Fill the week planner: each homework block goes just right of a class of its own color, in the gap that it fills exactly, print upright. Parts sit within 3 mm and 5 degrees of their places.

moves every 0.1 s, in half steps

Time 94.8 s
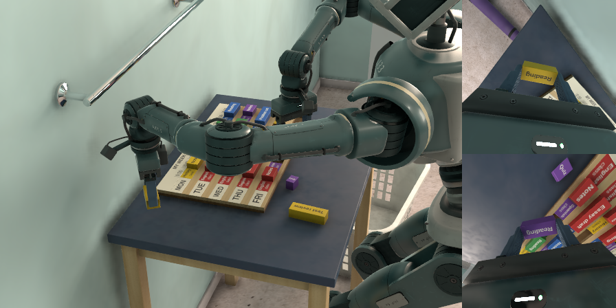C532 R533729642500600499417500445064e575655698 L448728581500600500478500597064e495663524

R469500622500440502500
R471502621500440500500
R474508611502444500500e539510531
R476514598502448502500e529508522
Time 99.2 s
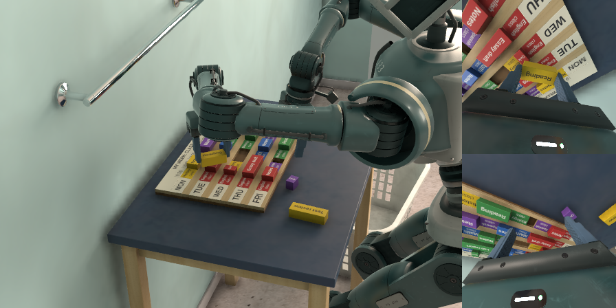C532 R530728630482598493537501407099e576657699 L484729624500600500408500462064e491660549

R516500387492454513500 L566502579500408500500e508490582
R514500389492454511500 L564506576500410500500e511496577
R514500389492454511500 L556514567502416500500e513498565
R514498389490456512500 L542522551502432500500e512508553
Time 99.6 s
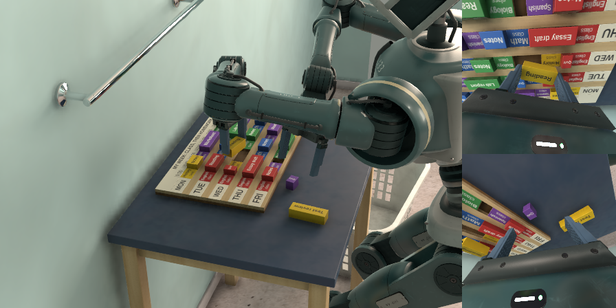C532 R533729609478596482563500422099e567659689 L496731638500600499443499418064e494659566

R514500391489456510500 L529526536500448500500e510512539
R512504399489456508500 L519526521500468500500
R511512411489460508500 L507520509500486500500
R510520430491466505500 L503510504
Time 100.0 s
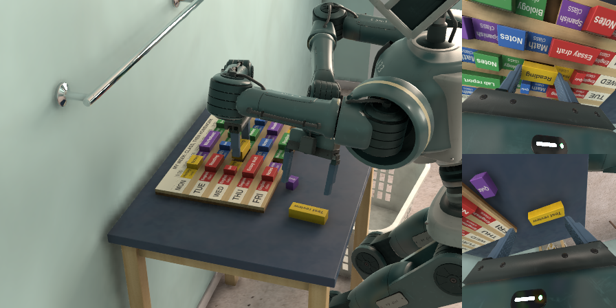C532 R536730587480593468584500446099e559664677 L500736644500600499466499406064e495661572

R507524449494474503500 L500502500502498500500
R502522471496486503500
R502516486498494500500
R501508496
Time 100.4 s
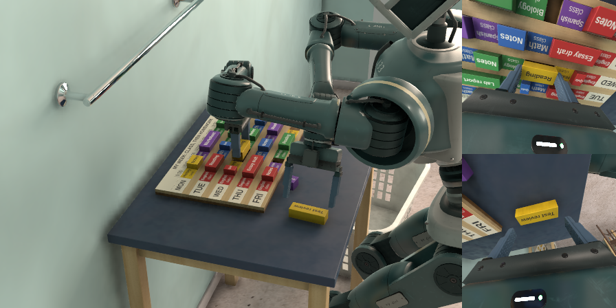C532 R537734579483591463591500458099e557668672 L500736644500600500467500406064e495662571

hold
R500500502500500500500
hold
hold
hold
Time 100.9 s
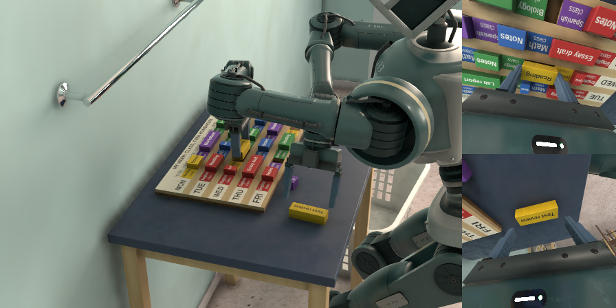C532 R537735579483591463591500458099e557668672 L500736644500600500467500406064e495662571

R498510502 L500502502
R498520502 L500506502500498502500
R500528502 L500512500
R502530500 L500514500
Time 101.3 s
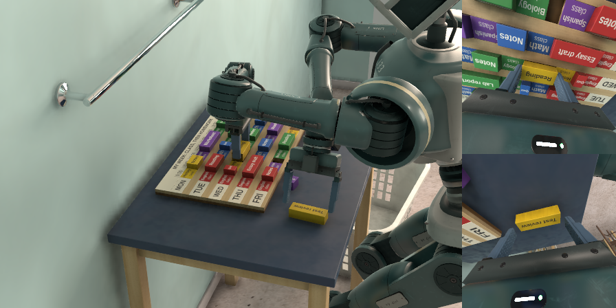C532 R536738580483591463591500458099e557670672 L500738644499600500467500405064e495662572

R500522500 L500514500
R498514500 L500514500
L500510500
R500502500
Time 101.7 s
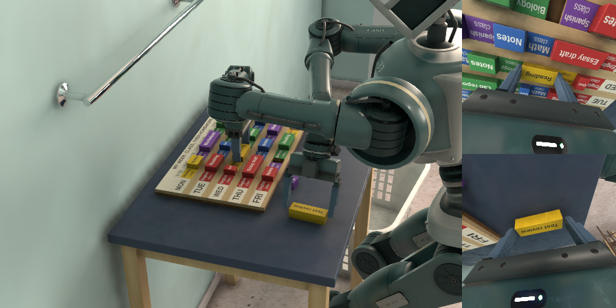C532 R536742580483591463591500458099e557672672 L500740644499600500467500405064e495664572

hold
hold
L500500500
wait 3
R500500500500500500475 L500500500500500500510
L500500500500500500508
hold
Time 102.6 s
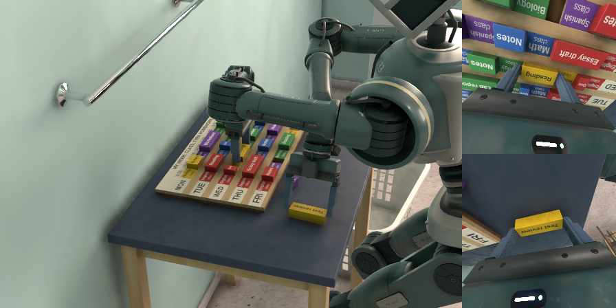C532 R536742580483591463591500458092e557672672 L500740644499600500467500405072e495664572

hold
hold
hold
R500490500 L500494500
R500466500 L500480500
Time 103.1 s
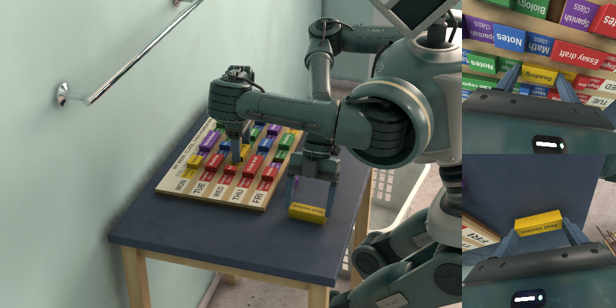C532 R536741580483591463591500458086e557672672 L500740644499600500467500405072e495663572

R501446504500502500500 L500462500500502500500
R500444512500508500500 L500452498500508500500
R500454530500516500500 L497454494500518502500
R502470566500532500500 L496470486501534504500
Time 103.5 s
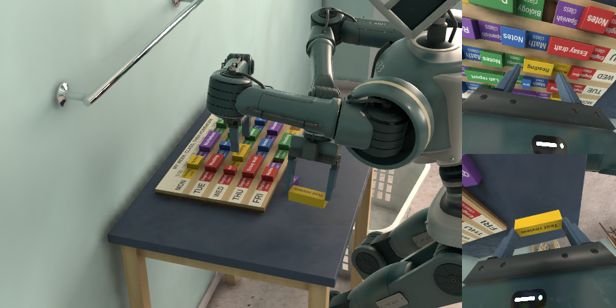C532 R537730583481591464588500452086e559665675 L500731643499600501461500408072e495659570

R502488599500544500500 L493486481503546506500
R504498623500550500500 L490496475503552506500e493490467
R503500633502550500500 L490500473505554505500
R504500637502550500500 L492500473505554505500
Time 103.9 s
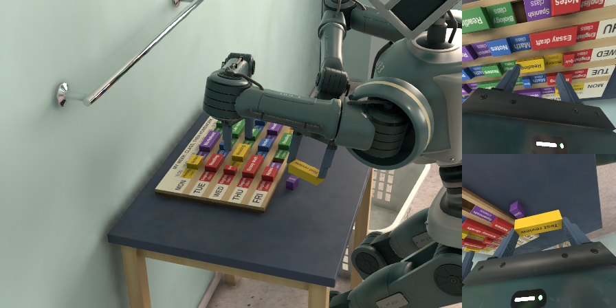C532 R537728607469591473566500425086e570663694 L498729638495600504431500428072e493658563

R502500639502552500500 L490500473507556505500
R504502637500552500500 L490500473507556505500
R504502639500552498500 L490500471507554505500
R502502639502550498500 L492500473508554503500e496500448
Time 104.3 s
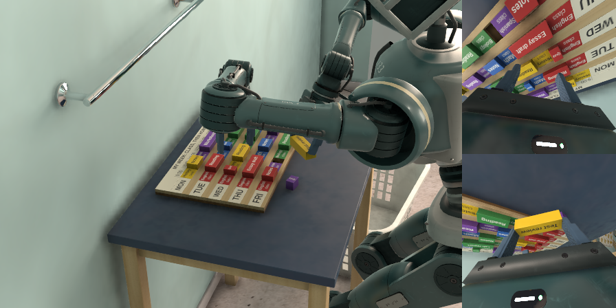C532 R538728637461591486533499406086e591663711 L496729632494599511408499461072e492659553

R502502639502552500500 L492502473508556501500
R502500637502552500500 L490500473508554501500
R501502635502550500500e587498526 L492500473508554501500
R501510621502548500500e569502518 L492502475508552501500
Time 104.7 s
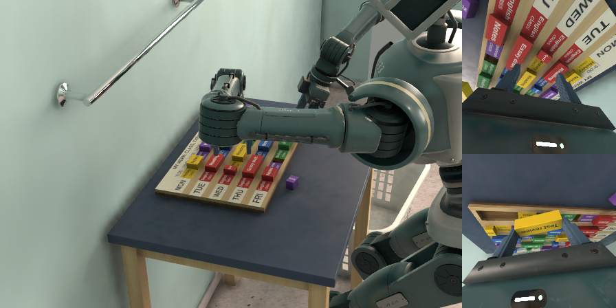C532 R539729667459591501496500400086e612663720 L494729627500598519400500501072e491661542

R503518605500544500500e550506509 L493504479506548499500
R502524581500536500500e529512504 L494506485504538499500
R500528555500526500500 L497508490504526499500
R500524530502514500500 L497506494502514500500
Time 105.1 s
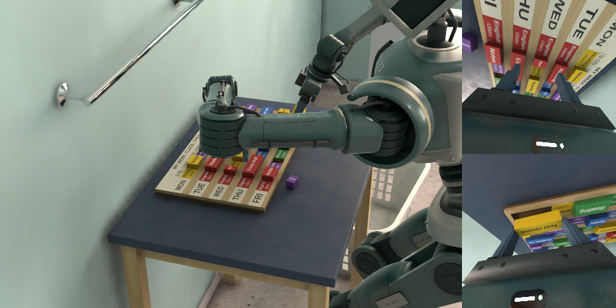C532 R540733685461591512469499405086e620665721 L493730623506597522404499529072e492663537

R500514512502506500500 L497502496500506500500
R500506502500502500500
hold
L500502500500500500500
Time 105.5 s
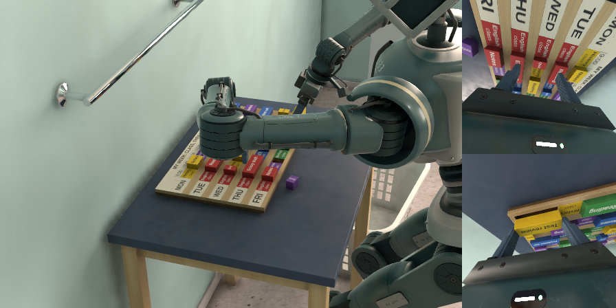C532 R540736687462591514466500406086e620666721 L493730622507597522405499532072e492663537

hold
hold
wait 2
L500500500500500500470
hold
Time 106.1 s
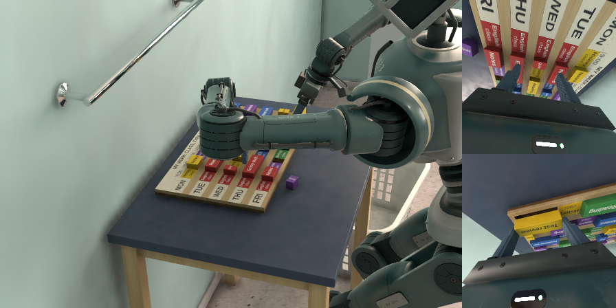C532 R540735687462591514467500406086e620666721 L493731622507597522405499532071e492663537

hold
hold
hold
hold
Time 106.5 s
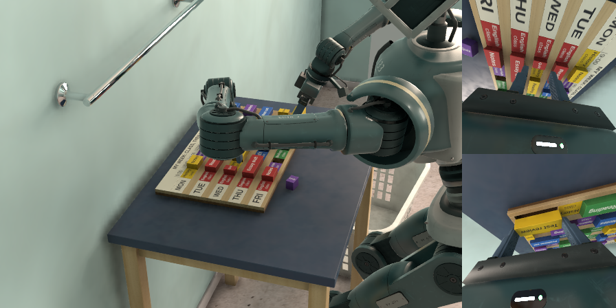C532 R540735687462591514467500406086e620666721 L493731622507597522405499532042e492663537

L500498500492500503500
R502502500500502500500 L500498502475502508500
R504504499 L501502504452502515500
R504506499 L501512504427502525500
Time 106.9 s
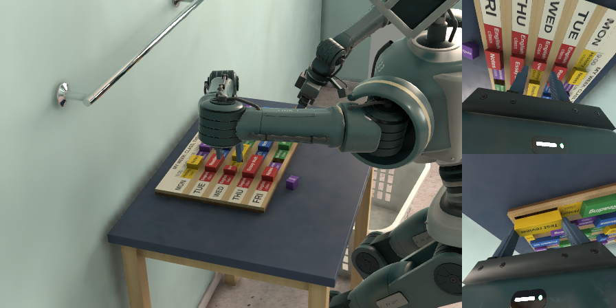C532 R540736686462591514466500406086e620666721 L493730623503599510406500533042e491660547

R502506500 L500516502421504530500e526478668
R500510500 L501512504443502522500
R500512500 L500510502469500513500
R500514500 L500514498
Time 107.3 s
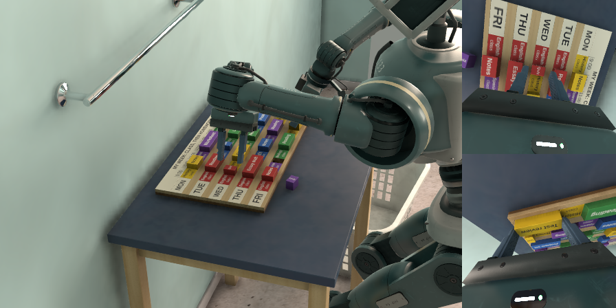C532 R540738686462591514466500406086e620667721 L493733623486592463406500534042e496658573

R500512500 L500520500
L500524500
L500524500
L500518500
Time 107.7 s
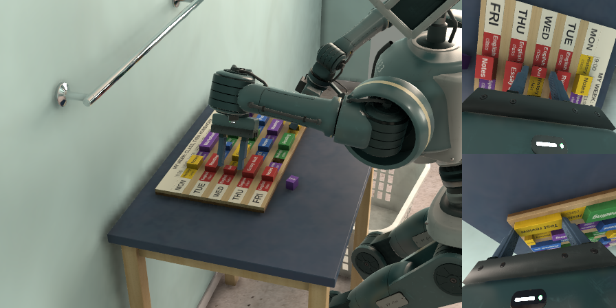C532 R540739686461591514466500406086e620668721 L493737623486591462406500534042e496661575

L500510500
R500502500
hold
R500502500502500500500
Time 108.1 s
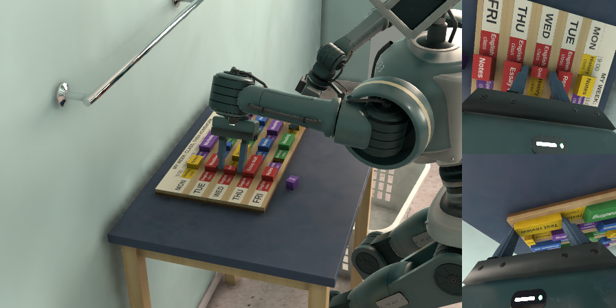C532 R540739686461591514466500406086e620668721 L493739623486591462406500534042e496662575

hold
hold
R500502500500500500511 L498500500498500500475
hold
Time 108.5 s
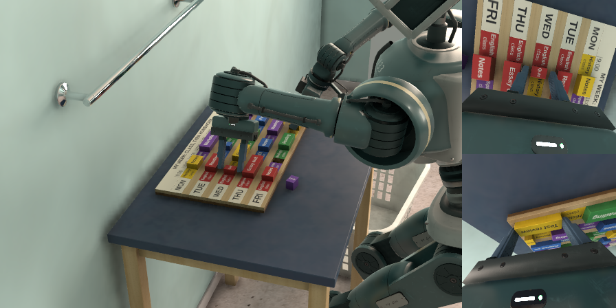C532 R540739686461591514466500406088e620668721 L493739623486591462406500534041e496662575

R500502500
L502500500
L500500500
hold
R500494500 L500490500
